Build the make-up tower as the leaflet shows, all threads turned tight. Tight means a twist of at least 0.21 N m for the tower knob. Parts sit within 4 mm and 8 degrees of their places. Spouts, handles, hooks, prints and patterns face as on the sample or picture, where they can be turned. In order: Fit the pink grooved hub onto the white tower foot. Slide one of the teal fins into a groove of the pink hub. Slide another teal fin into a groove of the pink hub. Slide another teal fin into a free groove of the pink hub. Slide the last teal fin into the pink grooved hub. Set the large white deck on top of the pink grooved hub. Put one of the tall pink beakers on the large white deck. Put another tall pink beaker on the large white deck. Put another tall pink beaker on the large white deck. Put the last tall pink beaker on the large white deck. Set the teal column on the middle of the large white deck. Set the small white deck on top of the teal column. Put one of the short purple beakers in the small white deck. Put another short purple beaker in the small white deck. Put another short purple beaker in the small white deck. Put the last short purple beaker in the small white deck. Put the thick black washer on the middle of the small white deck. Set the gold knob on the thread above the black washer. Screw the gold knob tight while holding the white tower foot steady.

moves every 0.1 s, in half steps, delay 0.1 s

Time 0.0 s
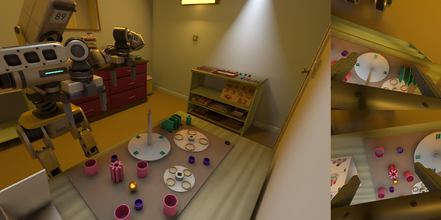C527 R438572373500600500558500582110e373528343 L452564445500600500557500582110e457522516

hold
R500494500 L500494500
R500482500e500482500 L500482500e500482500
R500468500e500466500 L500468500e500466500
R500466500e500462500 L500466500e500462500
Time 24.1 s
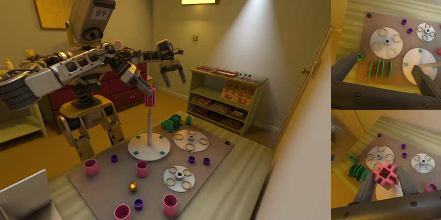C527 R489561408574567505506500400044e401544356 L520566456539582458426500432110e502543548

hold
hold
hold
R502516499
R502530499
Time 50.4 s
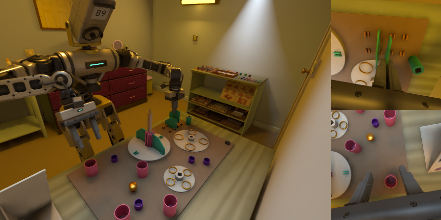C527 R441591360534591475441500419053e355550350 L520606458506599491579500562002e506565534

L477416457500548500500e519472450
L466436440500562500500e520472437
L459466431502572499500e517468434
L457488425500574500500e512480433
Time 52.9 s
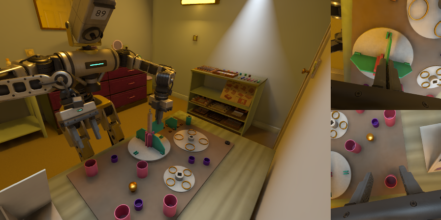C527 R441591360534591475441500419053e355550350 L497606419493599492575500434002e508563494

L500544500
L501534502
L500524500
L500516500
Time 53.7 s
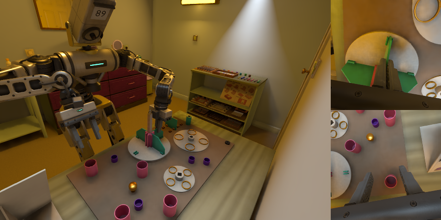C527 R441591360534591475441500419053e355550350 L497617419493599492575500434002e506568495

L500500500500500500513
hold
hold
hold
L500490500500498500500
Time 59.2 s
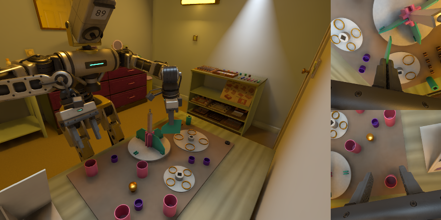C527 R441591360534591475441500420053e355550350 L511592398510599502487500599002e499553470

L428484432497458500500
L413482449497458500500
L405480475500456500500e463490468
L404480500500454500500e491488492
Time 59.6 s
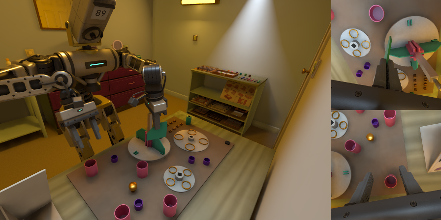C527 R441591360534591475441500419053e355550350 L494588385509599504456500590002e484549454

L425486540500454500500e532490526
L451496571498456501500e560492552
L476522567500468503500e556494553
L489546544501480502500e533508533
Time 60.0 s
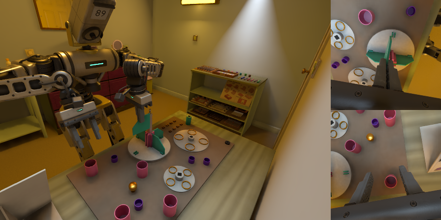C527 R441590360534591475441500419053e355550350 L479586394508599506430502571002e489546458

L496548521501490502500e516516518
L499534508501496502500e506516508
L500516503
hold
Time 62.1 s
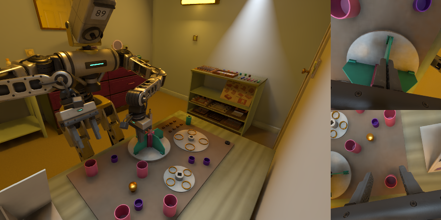C527 R441591360534591475441500419053e355550350 L479616398507599507425500567002e493560464

L500502500
hold
hold
L500500500500500500513
hold
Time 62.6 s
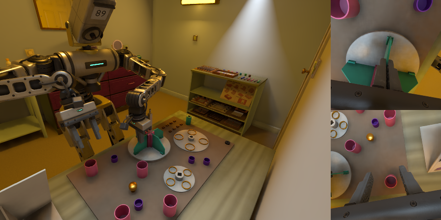C527 R441591360534591475441500419053e355550350 L479617398507599507425500566005e492561464

hold
hold
L500492500
L500474500
L501452494498498501500e504470495
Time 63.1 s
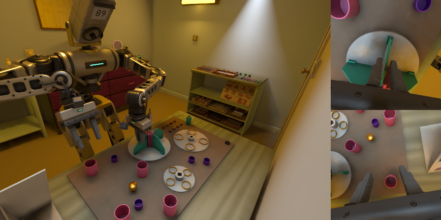C527 R441591360534591475441500419053e355550350 L479616398507599507425500567015e492560464

L503432488497496502500
L507432470492492506500
L512448437484484512500
L531472426478478517500
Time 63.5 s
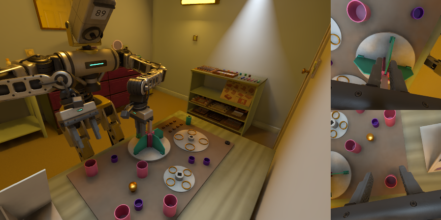C527 R441590360534591475441500419053e355550350 L480603393503600503422501563015e493554462

L558498435473474518500
L580512463472472516500
L593516499474474515500
L596516530473474514500e559524580
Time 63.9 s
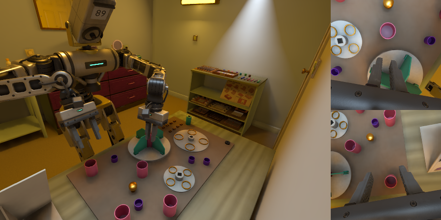C527 R441591360534591475441500419053e355550350 L493602382492598484411500546015e491554461

L587514551471476512500e564532602
L577512564472476509540e555538614
L572512568473476508500
L571512572473476508500
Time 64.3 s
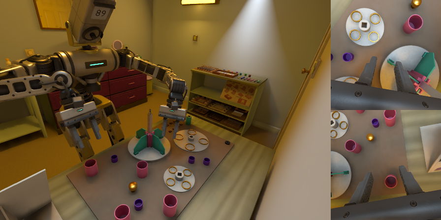C527 R441590360534591475441500419053e355550350 L511604393489592462404500529051e504561481

L572512573472476506500
L572512573474478505500
L569512573472478504500
L568518572472478504500e493520599
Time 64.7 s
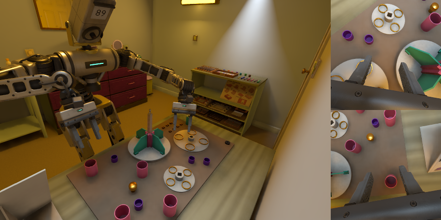C527 R441591360534591475441500419053e355550351 L527607409493581442401500512055e508569506

L568528569474478502500
L557538557478480501500
L540546542484486499500
L524544524489492499500
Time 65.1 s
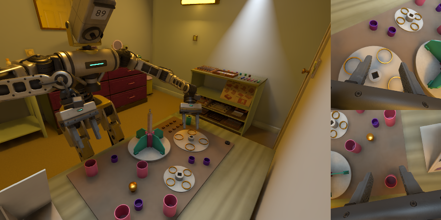C527 R441591360534591475441500419053e355550350 L540614423502570428400500496055e505574525

L513536510494496499500
L505522504
L500510500500498500500
hold
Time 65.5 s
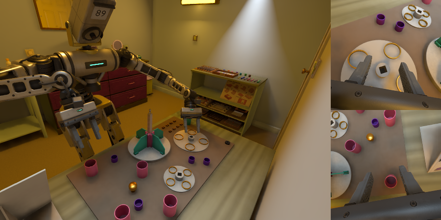C527 R441591360534591475441500419053e355550350 L543620425505567426400500494055e503577527

hold
hold
L501512502
L503524500
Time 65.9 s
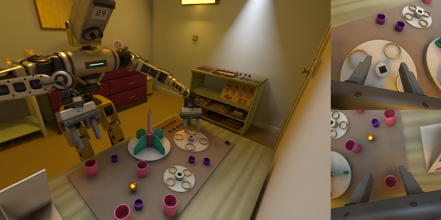C527 R441591360534591475441500419053e355550350 L542620425505567426400500493055e503577528

L502534499
L500538500
L500532500
L500522500
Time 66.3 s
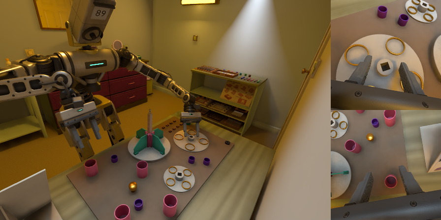C527 R441591360534591475441500419053e355550350 L543628425505567426400500493055e501580526

L499510498
hold
hold
L500500500500500500472
hold
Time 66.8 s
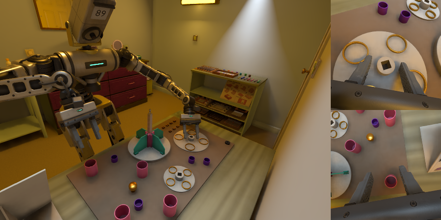C527 R441591360534591475441500419053e355550350 L543630425505567426400500493055e501582525

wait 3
L500500500500500500494
hold
hold
L500482500500502500500
L500462500500504500500
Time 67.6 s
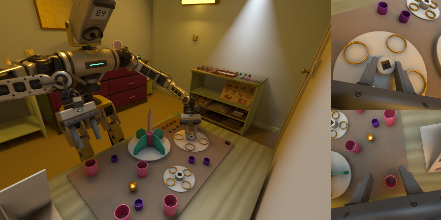C527 R441591360534591475441500419053e355550350 L543630425505567426400500493033e501582525

L500436500500506500500
L498418501500508500500e516464508
L498402501500510500500e519456505
L497394500500512500500
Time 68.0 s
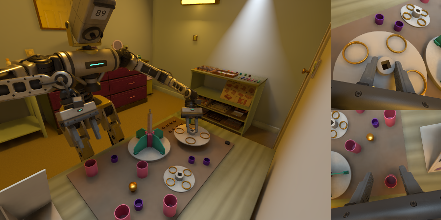C527 R441590360534591475441500419053e355550350 L543617425502567426400500497033e503576527

L493392498500514500500
L486392495500518500500
L471396489500526500500
L454402483498534501500
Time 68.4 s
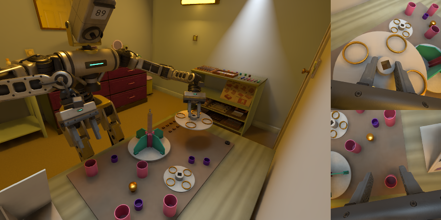C527 R441591360534591475441500419053e355550350 L541594425494567426400500508033e507568526

L432418477500542500500
L414434473500550500500
L402448467500556500500
L398460465500558500500e506484435
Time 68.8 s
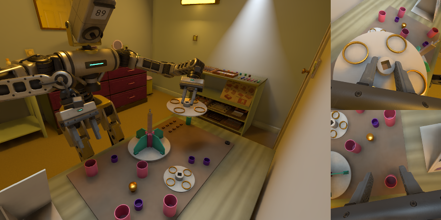C527 R441591360534591475441500419053e355550350 L527576420472567431408500538033e510562518

L394466468500558500500e503482432
L396468469500558500500e498482426
L398476470501556502500
L407486471501554502500
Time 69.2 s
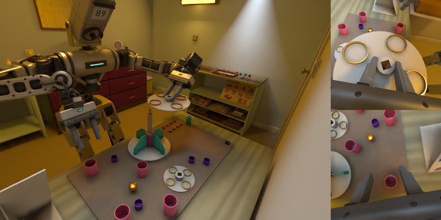C527 R441591360534591475441500419053e355550350 L504568413446567450433500574033e510559503

L426510479498544501500
L448528485498532501500
L472534494500518500500
L490528497500508500500
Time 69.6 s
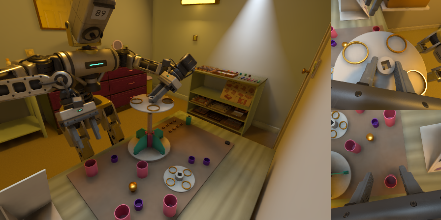C527 R441591360534591475441500419053e355550350 L488569408432567471461500592033e507559489

L497518500
hold
hold
hold
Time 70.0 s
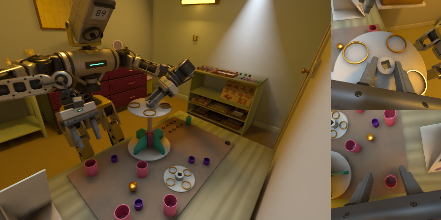C527 R441591360534591475441500419053e355550350 L486573408430567474464500593033e506561488

L501514502
L500528500
L502534499
L500532500
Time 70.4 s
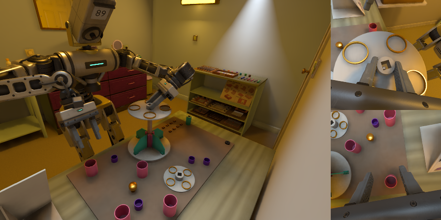C527 R441591360534591475441500419053e355550350 L486577408431567473464500593033e506562489

L500526500
L500520500
L500520500
L500528500
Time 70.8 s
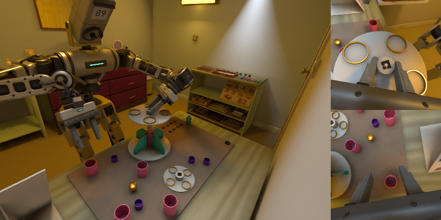C527 R441591360534591475441500419053e355550350 L486583408431567473464500593033e506565489

L500544500
L501560502
L501568502
L500568500e493522508
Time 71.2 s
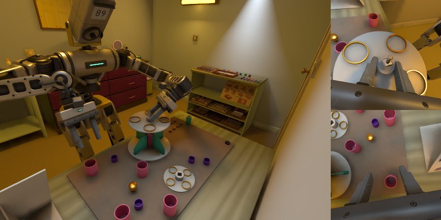C527 R441591360534591475441500419053e355550350 L486593408430567473464500593033e505569490

L500560500
L500546500
L500532500
L500518500
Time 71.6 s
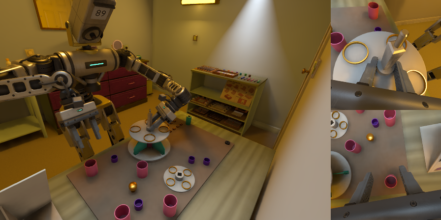C527 R441591360534591475441500419053e355550350 L486605408430567473464500593033e503574491

L500508500
hold
L500500500
hold
R503500500 L500500500500500500510
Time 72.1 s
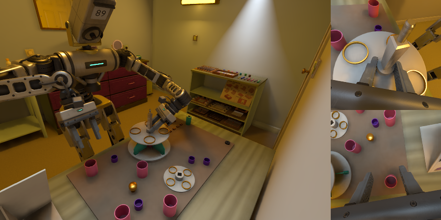C527 R441591360534591475441500419053e355550350 L486607408431567473464500593033e503575491

R513506500502500503500 L500500500500500500509
R525512503505502506500 L501498502
R543520507507502510500 L511488504499502498500
R559526510510504513500 L522474509495506496500
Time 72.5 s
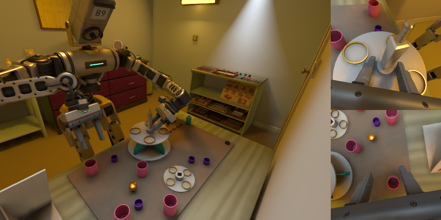C527 R445592360531592477440500420053e359551350 L487606408431567473464500593042e503575491

R570534512513504517500 L531458514488512491500
R579538515515504519500 L539448521479518486500
R585538515515504519500 L542450528469528476500
R585538515515504519513 L540458532461540469500
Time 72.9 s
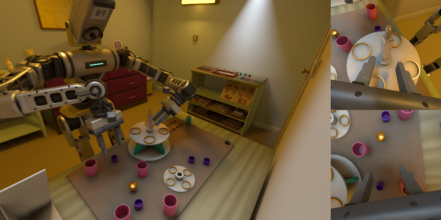C527 R461600363518597486438500422053e379554350 L494597412434570473475514596042e505571493

R583540512515504519500 L530470530458546465500
R577542511513506517500 L521482527458548465500
R563540510511504511500 L515492526459550463500
R546538507509502508500 L511496527461552462500
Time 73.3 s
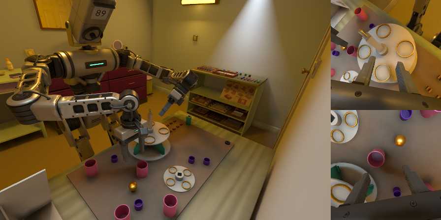C527 R478609366503600496435500424066e403557358 L500591418443577471516545588042e507568499

R528530504505502506500 L511498527464554462500
R516522501 L511498527465554461500e506494534
R507512500 L510498525468554462500e506490534
L510496525471556462500
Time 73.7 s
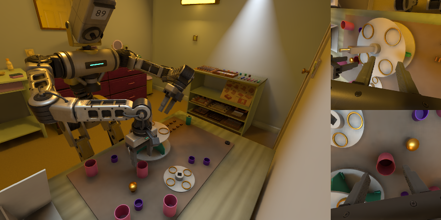C527 R484615367499600500434499425066e412559364 L502591424455584469561554558042e508567506

L511498524471558462500
L512498526472558461500
L511496527475558461500
L511496527478560461500
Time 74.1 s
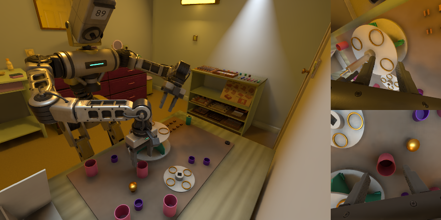C527 R484615367500600500434500425066e412560364 L505590430467588467591539514042e509566513

L512496526481560459500
L512496526484560459500
L512496526485562461500
L512498526487562460500
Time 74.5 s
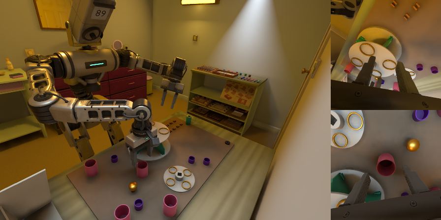C527 R484615367500600500434500425066e412560364 L507589435479592467594509467042e509565519

L511496527489562460500
L511496527492562460500
L512496526495562461500
L511496527497564460500
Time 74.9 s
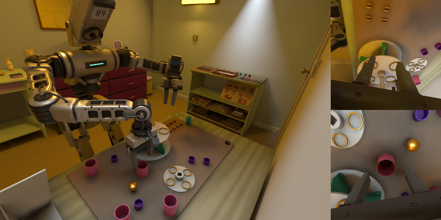C527 R484615367500600500434500425066e412560364 L510589441492594467567481429042e508564526

L511496527499564460500
L511496527502562460500
L512494526504562459500
L512494526505564461500
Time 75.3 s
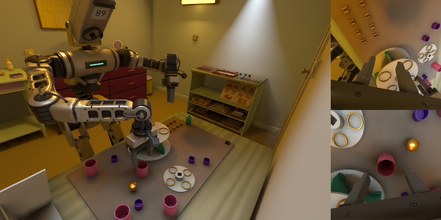C527 R484615367500600500434500425066e412560364 L512588447505594467519467408042e507561532

L511496527508564461500
L512496529511562461500e492482532
L514496527512562460500e492478532
L512500526515562461500e490486530
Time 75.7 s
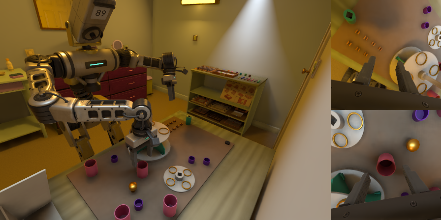C527 R484615367500600500434500425066e412560364 L515586453518593468466476409042e506558538

L510508523516554465500
R500500500 L507512520514546472500
L505518514509530483500
L503518508505516491500
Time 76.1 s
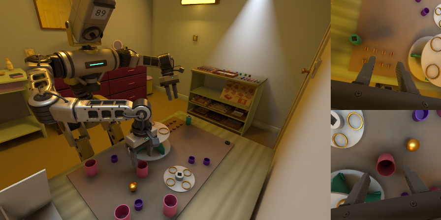C527 R484615367500600500434500425066e412560364 L517588458528591469431497428042e503556544

hold
hold
hold
R500514500
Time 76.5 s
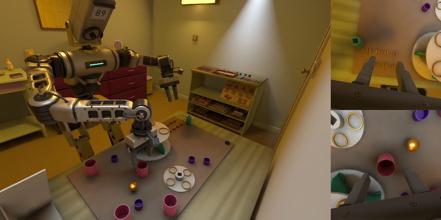C527 R484615367500600500434500425066e412560364 L517590458529591469428500431042e503556546

R500528500
R500540500
R502544499
R500538500
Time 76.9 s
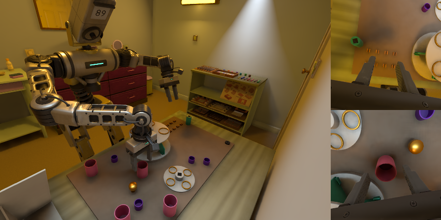C527 R484621367500600500434499425066e412562364 L517590458529591469428500431042e503556545

R500524500
R500512500
hold
L500502500
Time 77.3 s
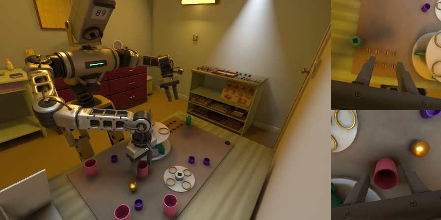C527 R484626366500600500434499425066e412565365 L517590458529591469428500431042e503556545

R500498500500500500474
hold
hold
R500500500
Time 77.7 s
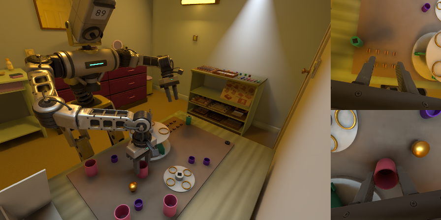C527 R484626367500600500434499425043e412565365 L517590458529591469428500431042e503557545

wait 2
R500482500
R500462500
R501436502
R501420504e503458490
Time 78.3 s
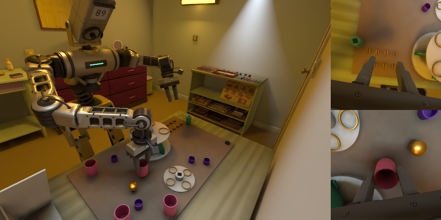C527 R484622366500600500434500425043e412563365 L517590458529591469428500431042e503557545

R507406515e509452495
R513402530e519454505
R526416553e533462520
R536436576e543468533
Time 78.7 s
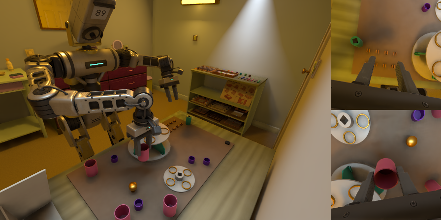C527 R485603370500600500434500425043e414554364 L517590458529591469428500431042e503557545

R543462588e553480545
R546482596e554488554
R546496599e556490560
R544502597
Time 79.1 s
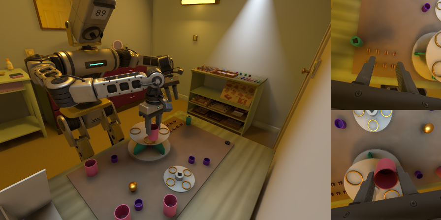C527 R494593388500600500434499425043e425549373 L517590458529591469428500431042e503556545

R540510585
R534516570
R521520544
R510520523
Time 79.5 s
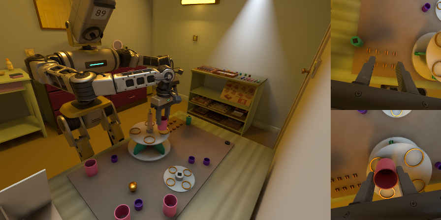C527 R503595407499600500434499425043e434549387 L517590458529591469428500431042e503557545

R503512508
R501504502
hold
hold
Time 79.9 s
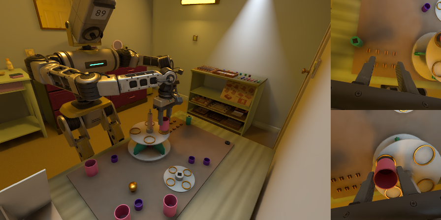C527 R504598410500600500434499425043e436550389 L517590458529591469428500431042e503557545

R500508500
R502516499
R502516499
R500512500
R500510500
